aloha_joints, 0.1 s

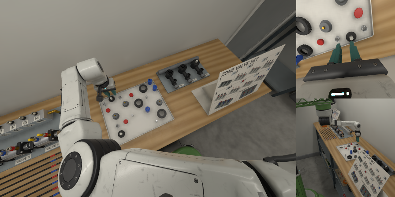R joints -66 66 92 67 -68 -79 11, 821 245 84, 0 0 -100, 25 97 0, 28. Torso joints 594. Base. Head -28 68. Camera 492 169 629, 33 -18 -93, -47 -88 0
[-1.151, 1.152, 1.600, 1.167, -1.195, -1.385, 0.195, 0.29, 0.594, 0.000, 0.000, 0.000, -0.490, 1.187]

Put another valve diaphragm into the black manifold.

[-1.142, 1.123, 1.595, 1.069, -1.178, -1.337, 0.281, 0.29, 0.594, 0.000, 0.000, 0.000, -0.490, 1.185]
